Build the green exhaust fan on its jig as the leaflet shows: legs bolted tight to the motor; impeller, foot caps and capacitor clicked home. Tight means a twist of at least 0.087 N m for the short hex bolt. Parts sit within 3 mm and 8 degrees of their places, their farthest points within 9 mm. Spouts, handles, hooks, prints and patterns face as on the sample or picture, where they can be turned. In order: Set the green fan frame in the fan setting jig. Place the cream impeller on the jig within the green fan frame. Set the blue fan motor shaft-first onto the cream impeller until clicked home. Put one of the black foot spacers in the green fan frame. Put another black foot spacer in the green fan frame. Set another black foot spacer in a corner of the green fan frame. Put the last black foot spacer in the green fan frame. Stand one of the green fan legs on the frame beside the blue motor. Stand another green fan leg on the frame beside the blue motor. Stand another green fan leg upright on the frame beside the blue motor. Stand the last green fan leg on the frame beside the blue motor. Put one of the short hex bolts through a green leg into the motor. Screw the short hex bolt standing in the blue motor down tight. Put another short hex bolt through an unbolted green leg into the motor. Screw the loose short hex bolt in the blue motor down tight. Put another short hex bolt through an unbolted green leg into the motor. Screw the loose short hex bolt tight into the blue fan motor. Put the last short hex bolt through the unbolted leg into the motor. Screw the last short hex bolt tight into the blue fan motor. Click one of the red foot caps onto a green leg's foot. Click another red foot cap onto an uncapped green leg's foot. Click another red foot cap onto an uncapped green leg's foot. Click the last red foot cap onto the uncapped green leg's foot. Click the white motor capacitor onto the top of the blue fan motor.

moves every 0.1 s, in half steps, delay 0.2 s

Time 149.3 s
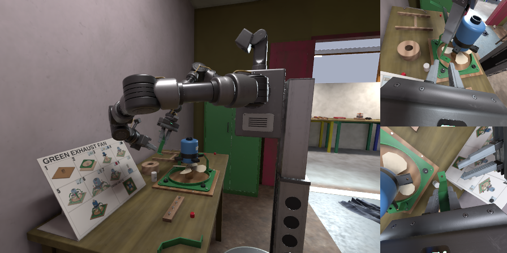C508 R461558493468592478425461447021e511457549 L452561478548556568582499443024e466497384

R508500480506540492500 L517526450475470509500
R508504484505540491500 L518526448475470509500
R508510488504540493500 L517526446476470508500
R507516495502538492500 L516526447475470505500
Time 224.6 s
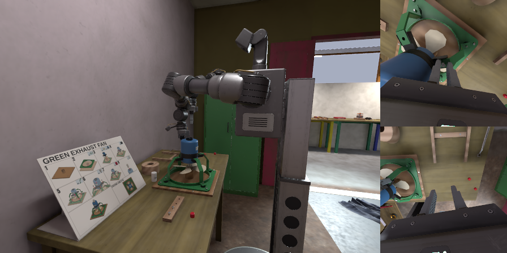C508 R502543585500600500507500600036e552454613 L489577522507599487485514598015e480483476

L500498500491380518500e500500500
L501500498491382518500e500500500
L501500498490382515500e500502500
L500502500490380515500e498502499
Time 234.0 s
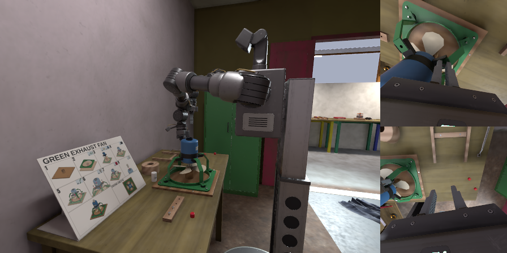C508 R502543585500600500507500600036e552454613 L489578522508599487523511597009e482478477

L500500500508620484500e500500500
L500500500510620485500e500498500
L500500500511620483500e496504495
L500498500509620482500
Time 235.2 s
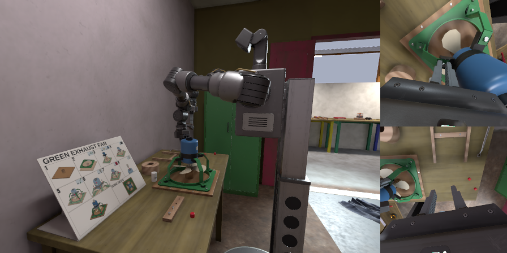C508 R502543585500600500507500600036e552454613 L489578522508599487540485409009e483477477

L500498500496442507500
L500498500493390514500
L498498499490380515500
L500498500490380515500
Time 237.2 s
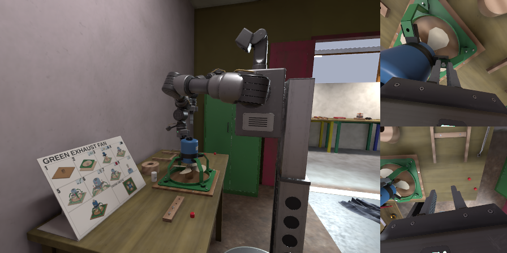C508 R502543585500600500507500600036e552454613 L489577522507599487465515592015e480483476

L501502498491380518500e500500500
L502502501492382516500e500502500
L502500501492380516500e500502500
L501502498490378515500e498508499
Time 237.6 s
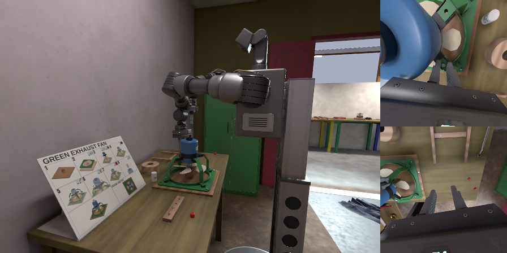C508 R502543585500600500507500600036e552454613 L489577522507599486407512535015e481483476

L501502498490380515500e500502500
L500502500490380515500
L500500500492388516493
L498500499494428511500
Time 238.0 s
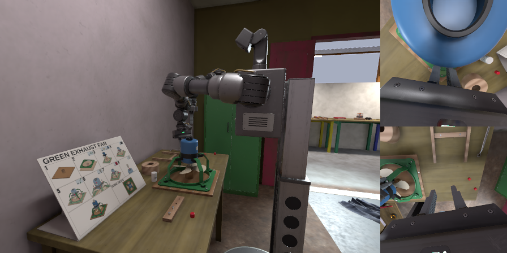C508 R502543585500600500507500600036e552454613 L489578522508599487407503464015e480484475

hold
hold
L500500500
hold
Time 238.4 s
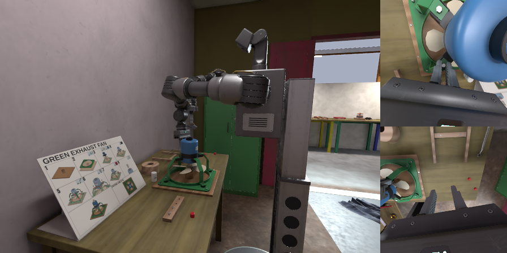C508 R502543585500600500507500600036e553454613 L489578522508599487446493416010e480487475

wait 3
L500500500504546493500e506482505
L500500500506592488500
L500500500510618485500
L500500500510620485500
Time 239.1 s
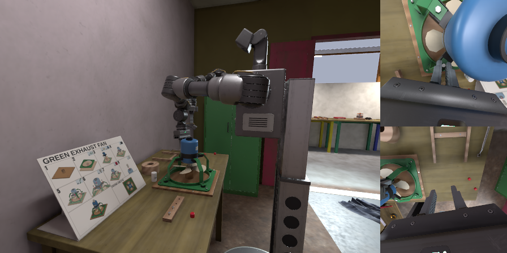C508 R502543585500600500507500600036e553454613 L489578522508599487438494422010e480486475

L500498500511620483500e512468508
L500498500509620482500
L500498500508620484500e505484503
L500498500510616485500e500500500
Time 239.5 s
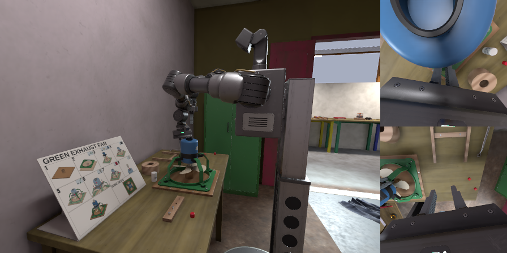C508 R502543585500600500507500600036e552454613 L489578522508599487401507492010e482480477

L500500500508590488500
L500500500505560491500
L501500498503542495500
L500500500503540495500e498504499
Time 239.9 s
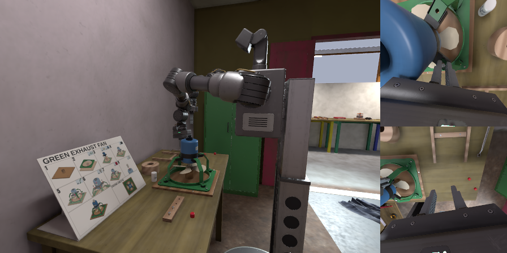C508 R502543585500600500507500600036e552454613 L489578522508599487423514563010e482478477

L500500500503540495500
L501500498504544493500e498506499
L501500498506570489500e498506499
L501500498507598486500
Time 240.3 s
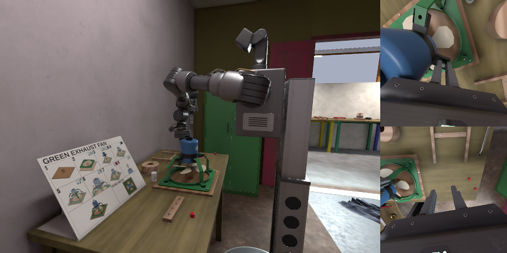C508 R502543585500600500507500600036e552454613 L489578522507599487445515582010e483478477

L501500498508614484500e500500500
L501500498508620484500e498506499
L501500498508620484500
L501500498509620482500e500500500
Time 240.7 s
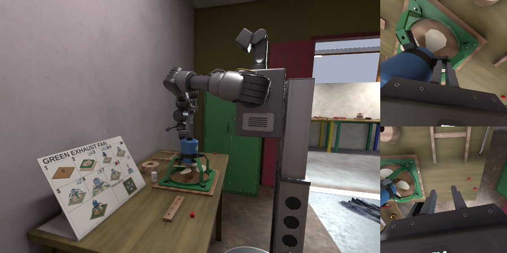C508 R502543585500600500507500600036e552454613 L489578522508599487503513599010e483477477

L501500498509620482500e500500500
L501500498509618482500e498504499
L500500500510620485500e500500500
L500500500510620485500e500500500
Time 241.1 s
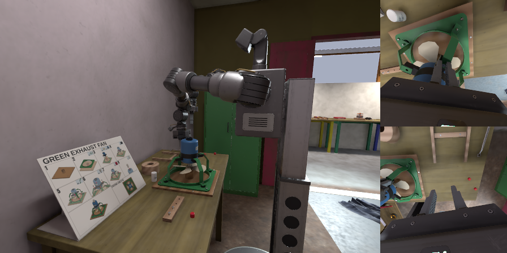C508 R502543585500600500507500600036e552454613 L489578522508599486569504572010e483478477

L500500500511620483500e500500500
L500500500509620482500e500500500
L500500500509620482500e500500500
L500500500510620485500e500500500
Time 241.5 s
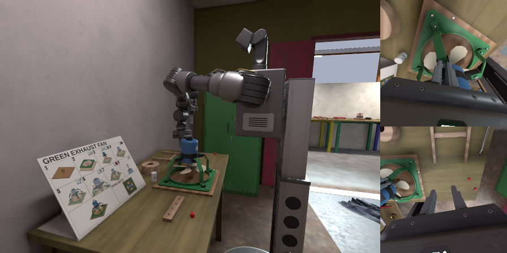C508 R502543585500600500507500600036e552454613 L489578522508599486599491488009e483478477

L500500500511620483500e500500500
L500500500509620482500
L501498498509620482500
L501498498507606486507
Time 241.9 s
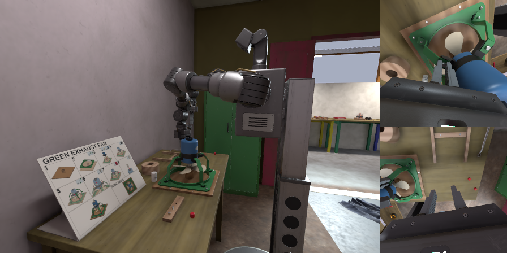C508 R502543585500600500507500600036e552454613 L489578522507599487565485426009e483477477

L501498498503536495500
L501498498497456505500
L500496500494408512500
L498498499491396513500
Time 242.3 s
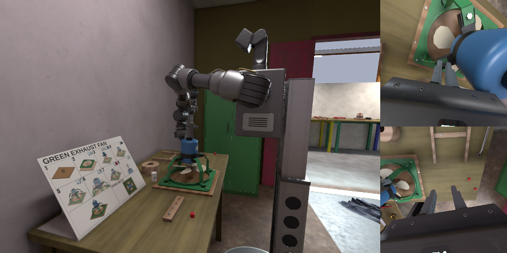C508 R502543585500600500507500600036e552454613 L489578522508599486496487401009e485474479

L499498502491396513500
L500498500491398513500
L500498500492398516500
L501498498492398516500
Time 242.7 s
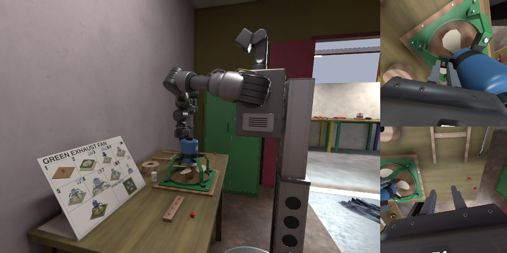C508 R502543585500600500507500600036e552454613 L489577522508599487560484421016e482478477

L501500498493398514500e496518498
L500500500491398513500e496510498
L500502500491398513500e500496500
L502504501493404514500
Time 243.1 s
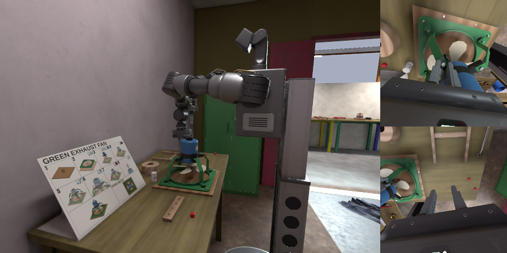C508 R502543585500600500507500600036e552454613 L489577522507599487595489471016e480483476

L501504498495436509500
L501504498498470504500
hold
L500502500500500500492
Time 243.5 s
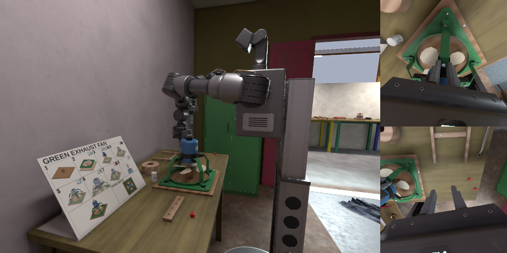C508 R502543585500600500507500600036e552454613 L489578522508599487591498540016e480484475

L500500500500504500500
hold
L500500500500504500500
hold
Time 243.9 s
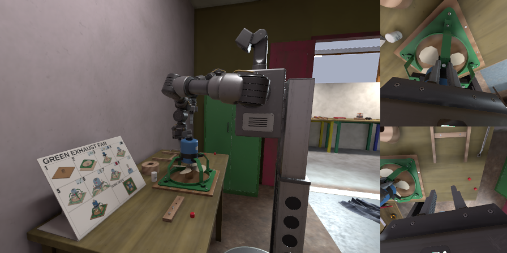C508 R502543585500600500507500600036e552454613 L489578522508599487590499543012e480484475

hold
hold
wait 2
L500500500503540495500
L500500500506578489500
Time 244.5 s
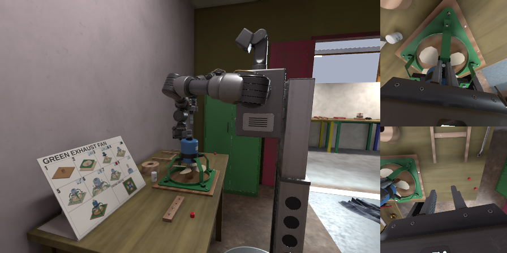C508 R502543585500600500507500600036e552454613 L489578522508599486591499541009e480484476

L500500500509600487500
L500500500510604485500
L500500500508604484500
L500500500507600486500e508484506
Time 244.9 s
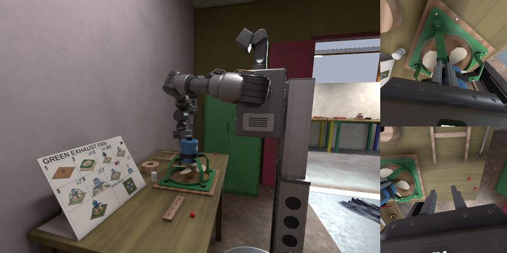C508 R502543585500600500507500600036e552454613 L489578522507599486600493500009e481481476

L500500500506576489500
L503500499504552493500
L503500499503538495500e500500500
L503500499503534495500
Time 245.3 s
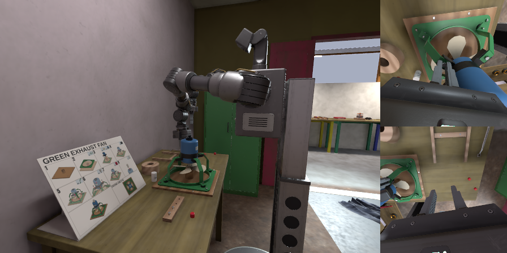C508 R502543585500600500507500600036e552454613 L489578522507599487581486444009e483477477

L501500498501534494500e496510498
L503500499501538494500
L503500499505560491500
L503500499506580488500
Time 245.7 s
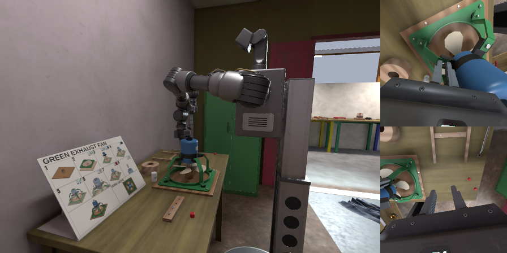C508 R502543585500600500507500600036e552454613 L489578522507599487560485421009e483477477

L501500498506572489500
L501500498504552493500
L500500500499492502500
hold
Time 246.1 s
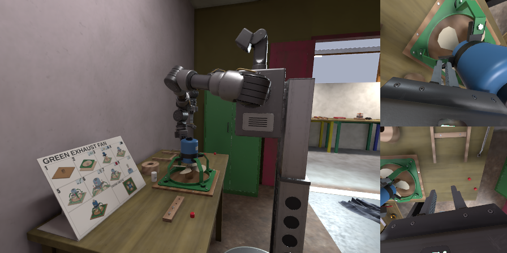C508 R502543585500600500507500600036e552454613 L489578522507599487523485404010e484475478

hold
hold
hold
L500500500500498500495
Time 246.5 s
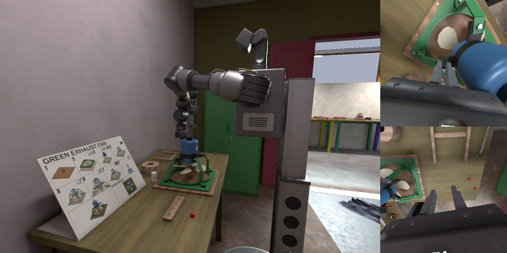C508 R502543585500600500507500600036e552454613 L489578522507599487522485403010e484475478

L500500500500500500495
L500500500500500500495
hold
L500500500500502500500
L500500500501514498500
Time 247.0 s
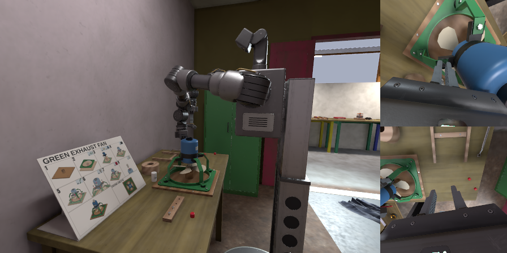C508 R502543585500600500507500600036e552454613 L489578522507599487522485404008e484475478

L500500500502526496500
L500500500502524496500
hold
hold
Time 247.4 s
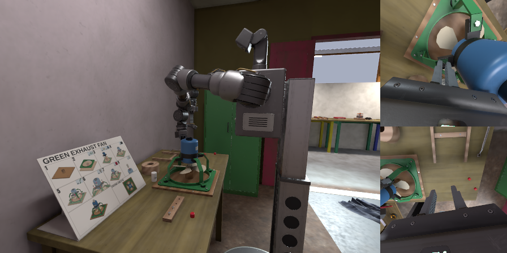C508 R502543585500600500507500600036e552454613 L489578522507599486512486402008e484475478

hold
L500500500500500500510
L500500500500500500509
hold
hold
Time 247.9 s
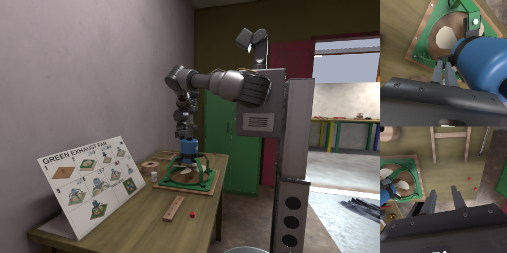C508 R502543585500600500507500600036e552454613 L489578522507599486510486402011e484474479

hold
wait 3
L499484502
L498464504500498500500
L495434509502486501500
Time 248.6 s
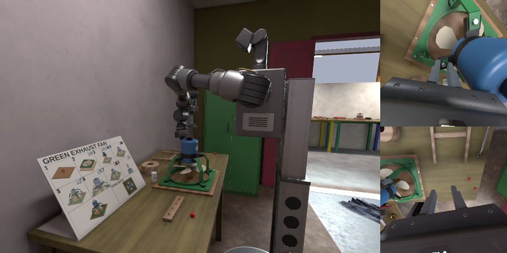C508 R502543585500600500507500600036e552454613 L489578522507599486510486401017e484474479

L494414511501474503507
L491402509501464503500
L491408504501462503500
L490422488502460505500
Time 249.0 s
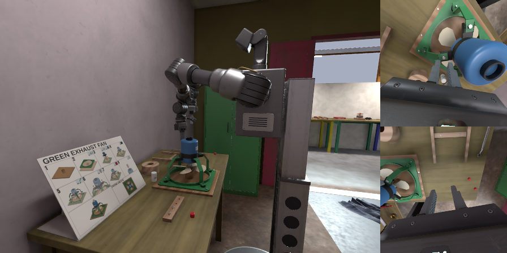C508 R502543585500600500507500600036e552454613 L488564524508599488521487403020e485467476

L491440470500460504500
L490462445500460504500
L490480425500460504500
L487494408500462504500
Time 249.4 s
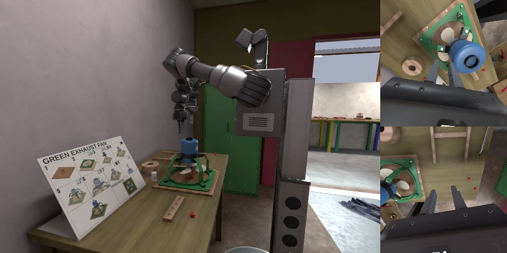C508 R502543585500600500507500600036e552454613 L486550521507599491547488413024e484457470

L488502401498462504500
L488506397498460504500
L488508397498460504500
L487510399498460504500
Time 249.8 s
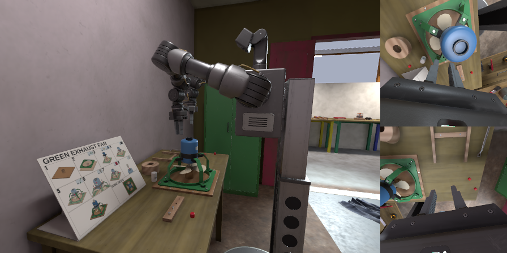C508 R502543585500600500507500600036e552454613 L484548503506600493570490429024e474456453

L488512397498460504500
L490514398498460504500
L490518398496460503500e486508409
L489520400495462504500
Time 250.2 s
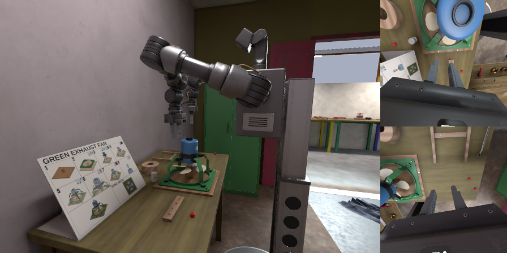C508 R502543585500600500507500600036e552454613 L481550482505600494587492451024e468457433

L487522399495462504500
L489524400496462503500
L489528400496460503500
L489530400496460503500
